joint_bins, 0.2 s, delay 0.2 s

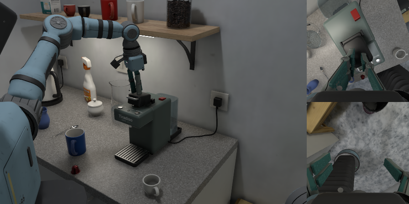R joints 69 0 46 0 -115 0, 553 -211 149, 0 0 -100, 0 -100 0, 120. L joints -18 127 74 125 -74 3, 377 549 292, 11 11 -99, 27 -96 -7, 15. Torso joints 422. Camera 274 -481 698, 14 90 -41, 99 -16 -1

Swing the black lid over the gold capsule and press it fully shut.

129 127 125 127 129 129 255 122 127 125 129 132 125 31 128
